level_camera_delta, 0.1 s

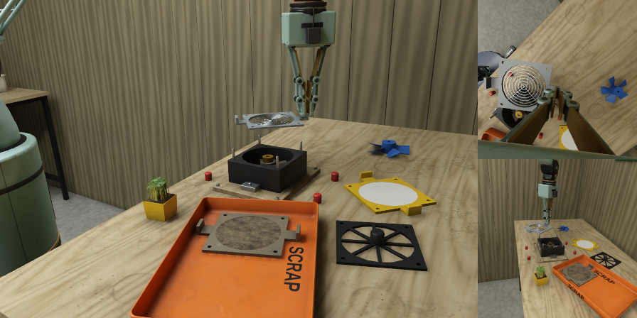R 166 261 1063, -1 100 -1, 99 1 11, 5. Base. Camera 408, -2 35 94, 100 5 0

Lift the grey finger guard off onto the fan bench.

R521522523500535499495 B500500500
